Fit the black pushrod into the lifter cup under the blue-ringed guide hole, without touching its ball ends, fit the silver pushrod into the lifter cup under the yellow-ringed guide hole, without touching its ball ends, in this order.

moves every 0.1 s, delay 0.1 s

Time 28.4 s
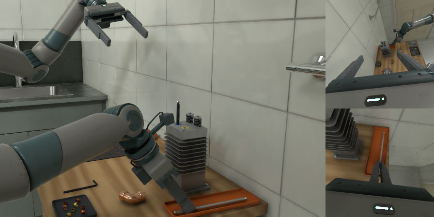C512 R516597433554581522538500408007e421548355 L473502526558554439421517441128e376528573

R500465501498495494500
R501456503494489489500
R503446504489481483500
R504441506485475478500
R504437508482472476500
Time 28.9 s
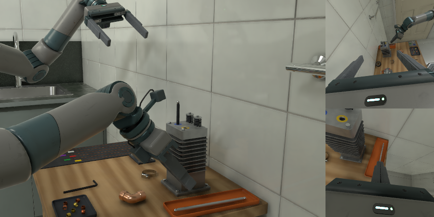C512 R517578434563573525553482417000e424541349 L473502526558554439421517441128e376528573

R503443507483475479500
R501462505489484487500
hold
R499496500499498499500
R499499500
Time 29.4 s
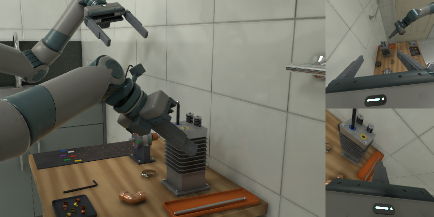C512 R518564436570565529565460435000e426532344 L473502526558554439421517441128e376528573

hold
R498500499501501501500
R497505497502504504500
R496511496504508508500
R495518495506512512500
R495523494508514514524
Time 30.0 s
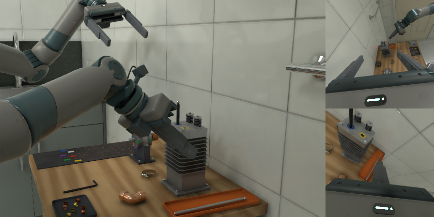C512 R517567436567569527562467429000e426534346 L473502526558554439421517441128e376528573

R495527492508516515500
R494529492508516515540
R493529493508516515532
R493530493508515515500
R494527494507514514500
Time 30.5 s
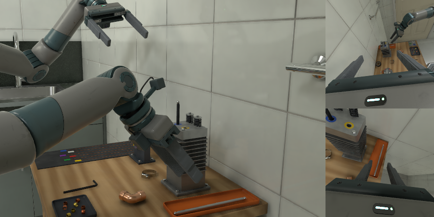C512 R515580433556580522549490413056e425538352 L473502526558554439421517441128e376528573

R494523495506512512500
R496514497504508508500
hold
hold
hold
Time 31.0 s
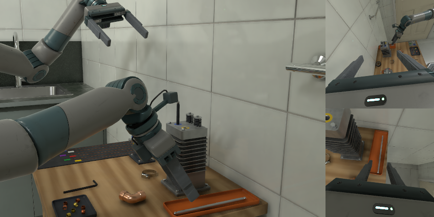C512 R514586432548585521539500408056e424540355 L473502526558554439421517441128e376528573

R501508501500500500460
R503517503500500500460
R504523504500500500467
R503522503
R502517501500500499500
R500513500
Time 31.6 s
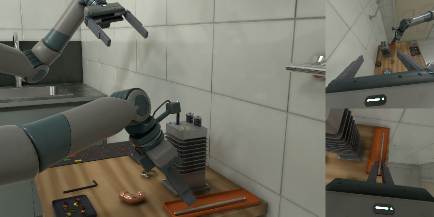C512 R516594433548585521539500408015e423543358 L473502526558554439421517441128e376528573

R499509499
R499506499
hold
R499500499
R499499499
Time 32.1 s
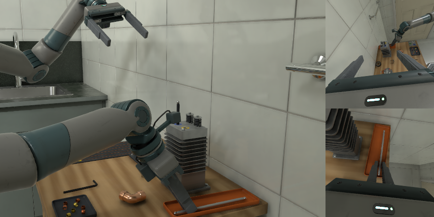C512 R516597433549585521539500408015e423544359 L473502526558554439421517441128e376528573

R499499499500500500485
hold
hold
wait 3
R499491499
R499481499500499499500
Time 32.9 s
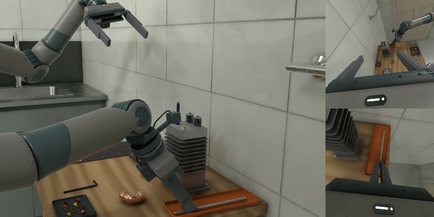C512 R516597433549585521539500408007e423544358 L473502526558554439421517441128e376528573

R500465501498495495500
R501454502495489490500
R503445504490482482500
R504440506485476477500
R503436508482473475500
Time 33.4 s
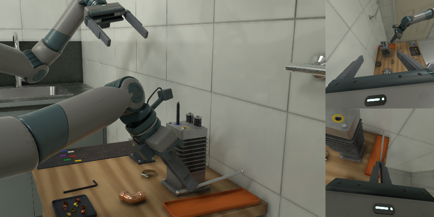C512 R517579434559578522554483417007e425537352 L473502526558554439421517441128e376528573

R503435509480472475500
R501435510479472476500
R500435510477472477500
R497437511476472478500
R495440512475473479500
